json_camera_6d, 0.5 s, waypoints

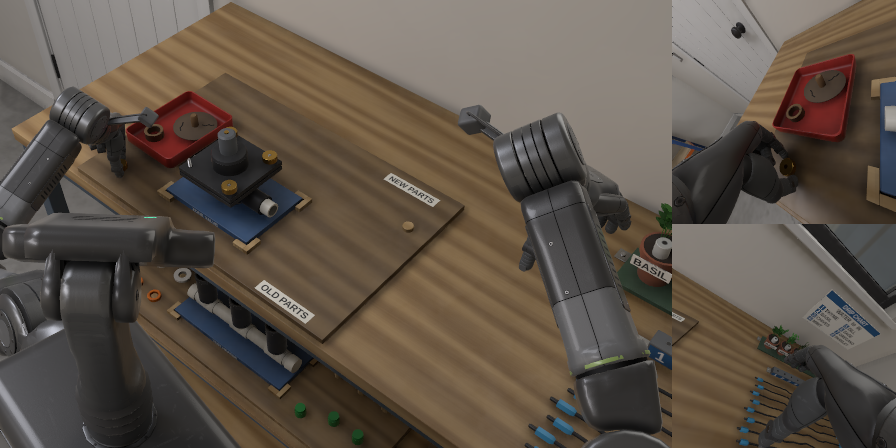R 265 15 994, 0 69 72, 77 -46 44, 96, tips 15 -12 123, 21 106 124, 4 106 125, -13 107 122, -28 104 102. L -393 -112 1536, 1 69 72, 8 72 -69, 15, tips 15 -25 125, 16 -68 125, 6 -43 74, -10 -40 66, -21 -39 59. Base. Camera 1061, 0 -69 -72
{"right": {"position": [0.265, 0.015, 0.994], "rotation": [-0.637, -0.556, 0.534, 0.771, -0.463, 0.438], "gripper": 0.096, "thumb": [0.015, -0.012, 0.123], "index": [0.021, 0.106, 0.124], "middle": [0.004, 0.106, 0.125], "ring": [-0.013, 0.107, 0.122], "little": [-0.028, 0.104, 0.102]}, "left": {"position": [-0.393, -0.112, 1.536], "rotation": [0.997, -0.061, 0.050, 0.078, 0.721, -0.688], "gripper": 0.015, "thumb": [0.015, -0.025, 0.125], "index": [0.016, -0.068, 0.125], "middle": [0.006, -0.043, 0.074], "ring": [-0.010, -0.040, 0.066], "little": [-0.021, -0.039, 0.059]}, "base": [0.000, 0.000, 0.000]}

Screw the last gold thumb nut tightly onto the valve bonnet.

{"right": {"position": [0.265, 0.016, 0.993], "rotation": [-0.637, -0.556, 0.534, 0.771, -0.461, 0.440], "gripper": 0.096, "thumb": [0.015, -0.012, 0.123], "index": [0.021, 0.106, 0.124], "middle": [0.004, 0.106, 0.125], "ring": [-0.013, 0.107, 0.122], "little": [-0.028, 0.104, 0.102]}, "left": {"position": [-0.393, -0.112, 1.536], "rotation": [0.997, -0.061, 0.050, 0.078, 0.721, -0.688], "gripper": 0.000, "thumb": [0.015, -0.032, 0.124], "index": [0.016, -0.061, 0.125], "middle": [0.006, -0.044, 0.073], "ring": [-0.010, -0.040, 0.065], "little": [-0.021, -0.039, 0.059]}, "base": [0.000, 0.000, 0.000]}
